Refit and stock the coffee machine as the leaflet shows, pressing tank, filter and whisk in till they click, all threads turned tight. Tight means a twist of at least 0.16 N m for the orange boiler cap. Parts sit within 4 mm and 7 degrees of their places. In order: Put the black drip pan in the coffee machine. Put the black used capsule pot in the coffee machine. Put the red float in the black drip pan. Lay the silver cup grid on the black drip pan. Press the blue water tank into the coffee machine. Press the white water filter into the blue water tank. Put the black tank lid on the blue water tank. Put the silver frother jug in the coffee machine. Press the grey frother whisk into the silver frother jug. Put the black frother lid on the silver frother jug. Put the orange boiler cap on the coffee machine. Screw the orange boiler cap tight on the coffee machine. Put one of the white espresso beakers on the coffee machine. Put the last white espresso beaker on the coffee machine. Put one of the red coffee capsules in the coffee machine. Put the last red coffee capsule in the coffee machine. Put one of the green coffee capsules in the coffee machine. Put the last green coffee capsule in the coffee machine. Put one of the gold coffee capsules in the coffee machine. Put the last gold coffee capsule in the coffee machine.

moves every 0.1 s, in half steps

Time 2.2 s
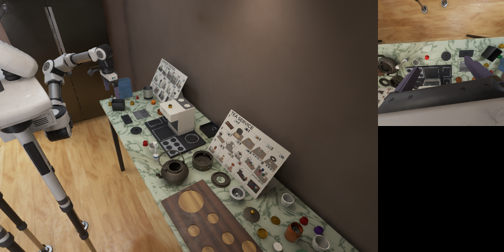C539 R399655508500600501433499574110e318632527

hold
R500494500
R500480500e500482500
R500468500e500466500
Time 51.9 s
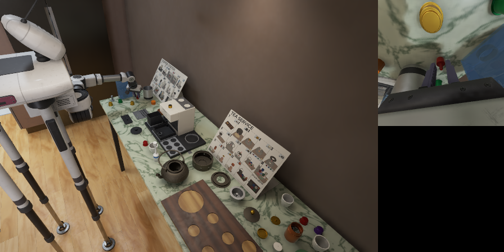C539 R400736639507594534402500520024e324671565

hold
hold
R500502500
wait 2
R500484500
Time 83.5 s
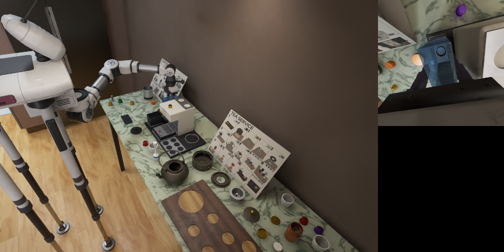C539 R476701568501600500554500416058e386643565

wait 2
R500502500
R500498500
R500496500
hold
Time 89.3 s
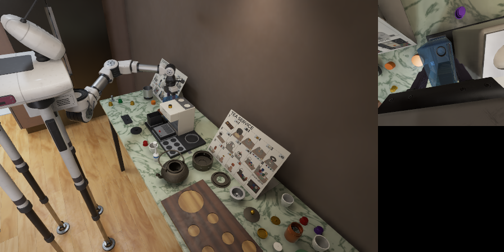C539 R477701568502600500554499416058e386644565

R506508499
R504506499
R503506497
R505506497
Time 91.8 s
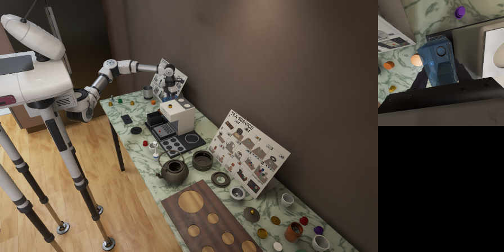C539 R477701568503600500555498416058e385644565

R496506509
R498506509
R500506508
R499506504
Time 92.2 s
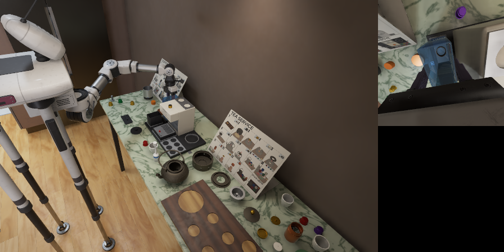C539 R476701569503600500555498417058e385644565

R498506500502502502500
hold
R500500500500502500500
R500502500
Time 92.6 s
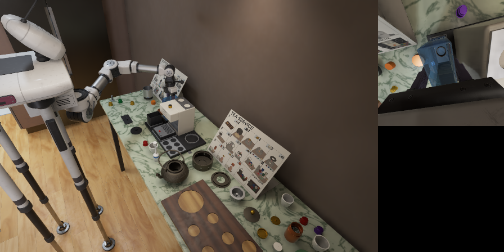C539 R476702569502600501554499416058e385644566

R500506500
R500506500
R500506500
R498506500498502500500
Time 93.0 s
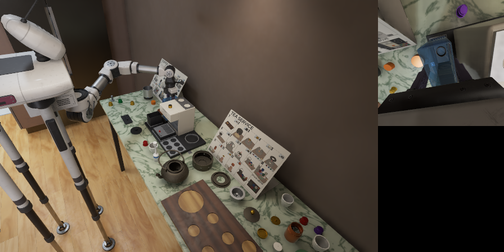C539 R476704569502600500554499416058e385645566

R498506500
R500508498
R500510498
hold
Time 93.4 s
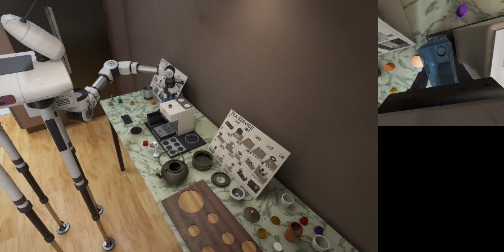C539 R476704569503600500553499415058e385645566

hold
R500508500
R500508500500500500500
hold
R500500502
hold
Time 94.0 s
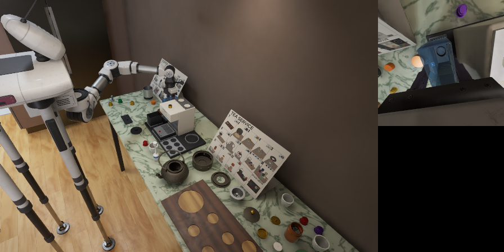C539 R476704569503600500553499415058e385645566

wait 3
R500504500
R500508500
R500512500
R500518500
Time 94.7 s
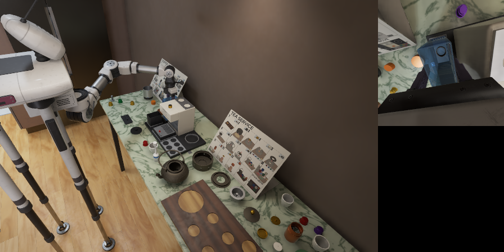C539 R476704569503600501553499415058e385645566

R500522500
R500526500
R500532502
R499534504
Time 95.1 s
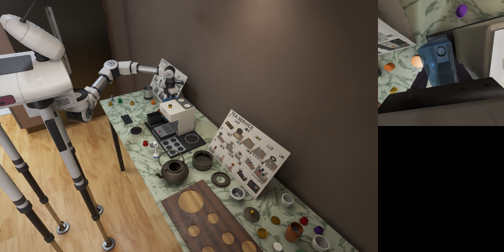C539 R477704568503600501553500415058e385645566

R500502502
hold
hold
hold
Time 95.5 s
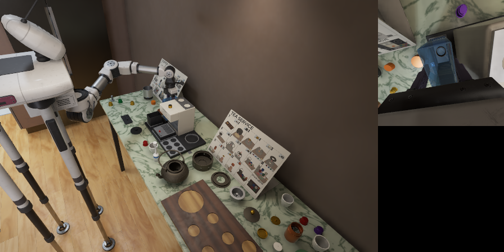C539 R477704568503600501553500415058e385645566

hold
hold
R499498504
R499496504
R499494504
hold
hold
R500498500500500500500
hold
hold
hold
R500498500
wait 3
R500500500500500500510
R500498502498500500509
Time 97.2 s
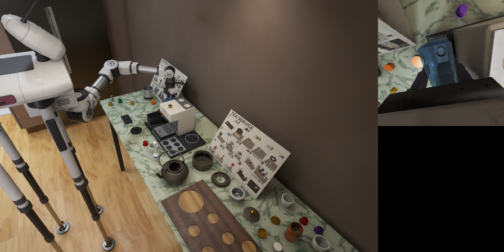C539 R477704568503600501553500415058e385644566

R499496504
hold
hold
hold
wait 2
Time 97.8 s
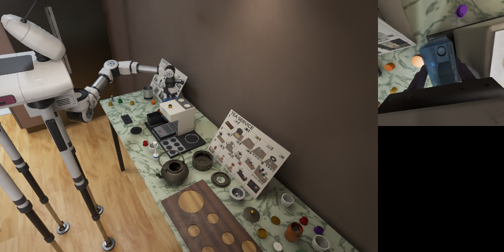C539 R476704569502600501553499415067e385645566

hold
hold
R500482502498502500500
R498464502
R498442500500502500500
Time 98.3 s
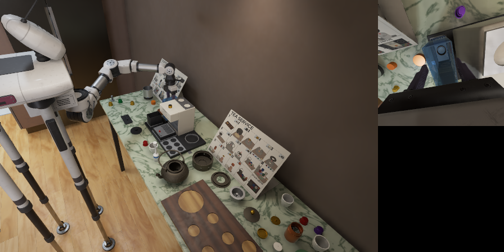C539 R476699569502600500552499415067e385643565

R497430495
R495424478
R494430460
R490440435e495486495
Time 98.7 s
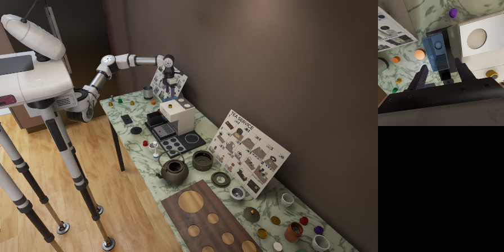C539 R475683563502600500552499415067e384636563

R486450415e494494499
R484466397
R481476383e503490495
R481488375498500502500e514508499
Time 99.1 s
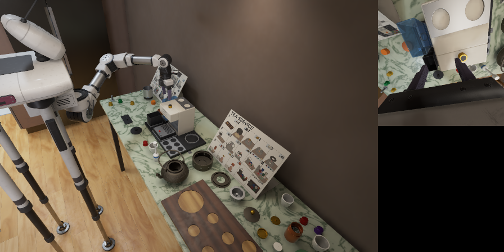C539 R471676540502600501552499415067e384633562

R482498377
R482504377
R481506375e539508490
R481510375498498502500e549516489
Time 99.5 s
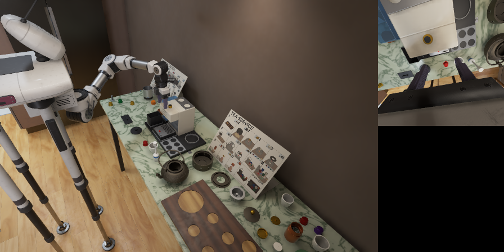C539 R468677517502600500552499415067e389634560

R482516377e551502481
R482518377e556498474
R482520377e568518473
R482528379e571516466
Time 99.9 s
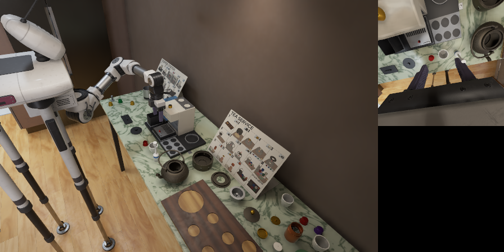C539 R463681488501600500553499415067e401635555

R483536385e567504459
R484544399500500502500e561504460
R487552419e565536468
R493552446e548546484
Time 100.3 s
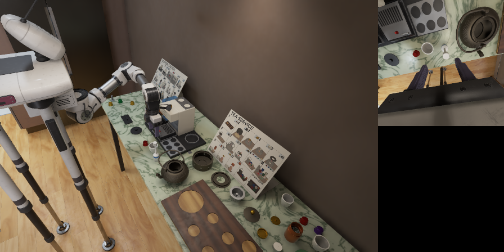C539 R460691468500600500553500415067e415639547

R496544472e525532493
R498528490e510516498
R497516497
R500508500
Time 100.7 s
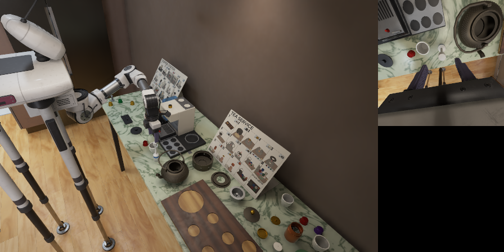C539 R460697466500600500553500415067e419643546

hold
hold
R500500500
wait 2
R504514499500500500471
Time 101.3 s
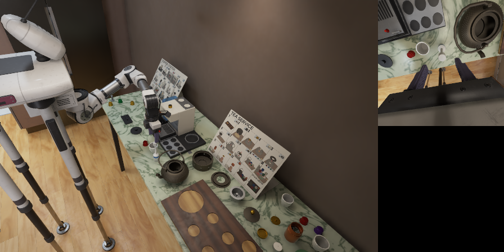C539 R460697466500600500553500415067e419644546

R506530499500498498500
R506544499
R506548499
R504542499
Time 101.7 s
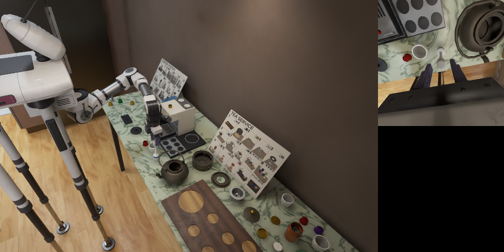C539 R462706466501600500554499416038e420647546

R500532500
R498520500
R500512500
hold
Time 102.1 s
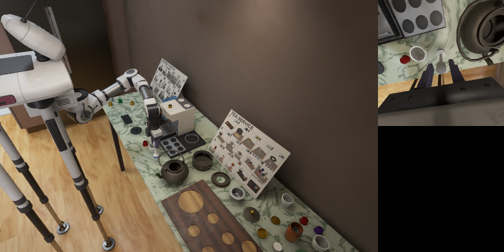C539 R462710466501600500554499416038e421649547

R500502500
hold
hold
R500500500502500500472
hold
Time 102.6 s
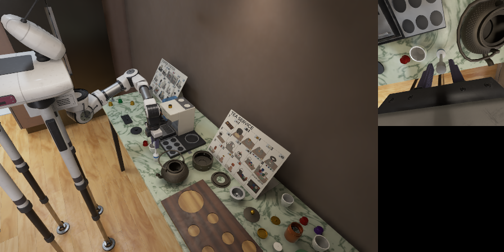C539 R462711466501600500554500416038e421649546

hold
hold
hold
hold
